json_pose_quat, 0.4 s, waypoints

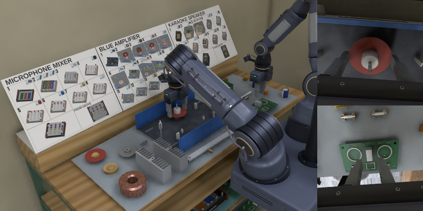R 367 -291 937, 0 0 -100, -1 -100 0, 31. L 580 32 902, 0 0 -100, -2 -100 0, 83. Base. Camera -377 949 1730, 65 -55 -51, -67 -74 -6
{"right": {"position": [0.367, -0.291, 0.937], "rotation": [0.000, -1.000, 0.004, -0.001], "gripper": 0.031}, "left": {"position": [0.580, 0.032, 0.902], "rotation": [0.000, 1.000, -0.012, -0.002], "gripper": 0.083}, "base": [0.000, 0.000, 0.000]}

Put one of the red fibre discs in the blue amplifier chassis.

{"left": {"position": [0.580, 0.032, 0.877], "rotation": [0.001, 1.000, -0.012, -0.001], "gripper": 0.073}}
